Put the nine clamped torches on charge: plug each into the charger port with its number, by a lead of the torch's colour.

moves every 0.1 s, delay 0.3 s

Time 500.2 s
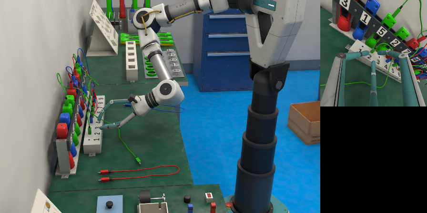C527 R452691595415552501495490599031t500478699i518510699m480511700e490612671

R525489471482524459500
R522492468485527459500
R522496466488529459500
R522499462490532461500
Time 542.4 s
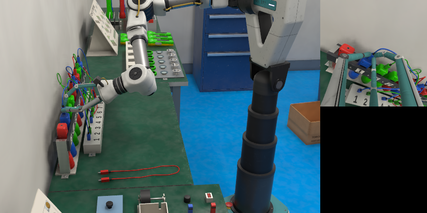C527 R419664573408539500496490599005t500486698i506503697m495504698e485593653

hold
R503503500
R503501500t500527489i488483493m513487492
Rt500509497i496494498m503493498
Rt500499500i501500500m499500500
Rt500499500i501500500
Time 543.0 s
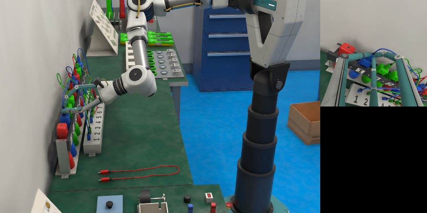C527 R419665573408540500496490599005t500486698i506503697m495504698e485593653

Rt500499500i501500500m498500500
Rt500499500i501500500m497500500
R504498500t500499500i501500500m497501500
R513493500t500494500i507504501m490505501
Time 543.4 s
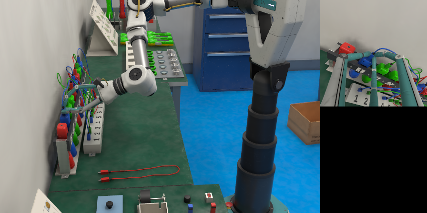C527 R419665573409540500496490599010t500483699i508504697m495505698e485593653

R524487499i509506501m490505501
R539482498t500497500i507505501
R549480496499501498500t500501500i503502501e499491498
R549483492492505489500
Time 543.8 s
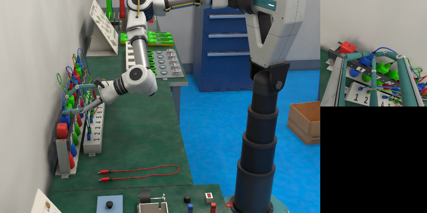C527 R421664573409541500496490599022t500478699i514507698m487508699e485593653

R542488489483510479500m499500500
R531494488475517473500
R522499488470523472500
R515502488468528473500
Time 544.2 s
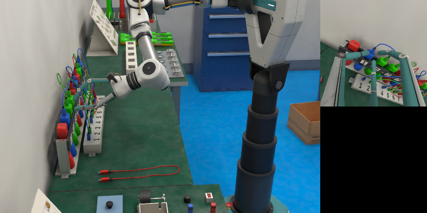C527 R435660571411546500497494600030t500478699i519511699m482511699e485590653

R511504487468532474500
R509507487470534474500
R507509487472536475500
R507510486475538475500
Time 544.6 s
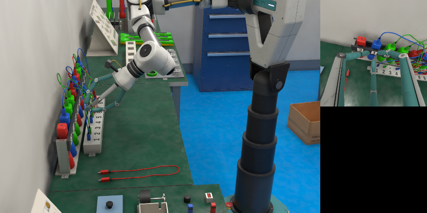C527 R443661568429571501525523594030t500478699i519511699m482510699e485593656

R506512485478540475500
R505514483482542475500
R504516483484543475500
R504518482487543475500
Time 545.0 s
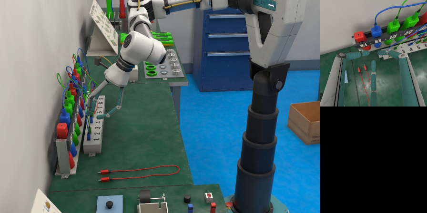C527 R446666563452588500566536566030t500478699i519511699m482510699e486599654

R504519483490544476500
R504521482493546479500
R504523481495548483500e510511466
R505525480496549488500
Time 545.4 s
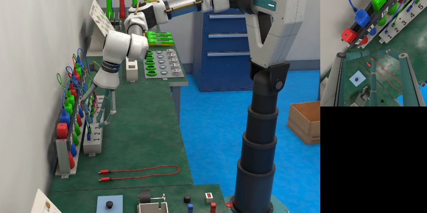C527 R449672558479598500596521521030t500478699i519511699m482510699e488604645

R506525481497550493500
R506525482498551497500
R506525483500551499500
R505524484500549500500
